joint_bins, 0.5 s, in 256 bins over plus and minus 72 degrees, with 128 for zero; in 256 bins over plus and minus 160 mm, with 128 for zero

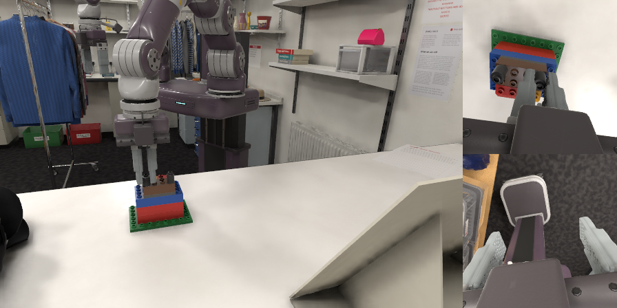R joints -4 -17 22 120 0 55 4, 306 -171 269, 0 0 -100, 0 -100 0, 94. L joints 22 41 14 78 0 46 37, 505 364 110, 0 0 -100, 85 -52 0, 14. Torso joints 844. Base. Camera 827 844 364, -73 -59 -34, -64 77 3

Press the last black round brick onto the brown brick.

128 128 128 128 128 128 128 255 128 128 128 128 128 128 128 77 128 128 128 128
